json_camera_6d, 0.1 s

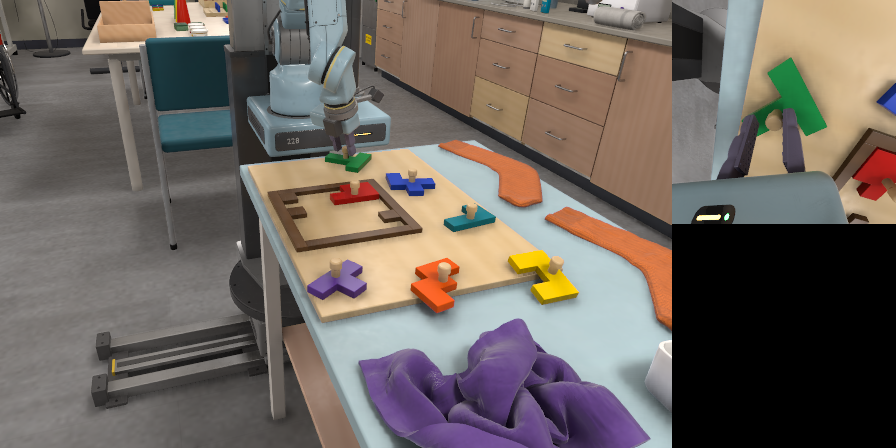R 29 -162 1121, 19 73 66, 75 32 -58, 30. Camera 437, 1 -88 -47
{"arm": {"position": [0.029, -0.162, 1.121], "rotation": [0.630, -0.608, 0.483, 0.752, 0.323, -0.576], "gripper": 0.030}}

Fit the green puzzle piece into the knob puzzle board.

{"arm": {"position": [0.029, -0.161, 1.122], "rotation": [0.632, -0.605, 0.485, 0.751, 0.323, -0.576], "gripper": 0.030}}
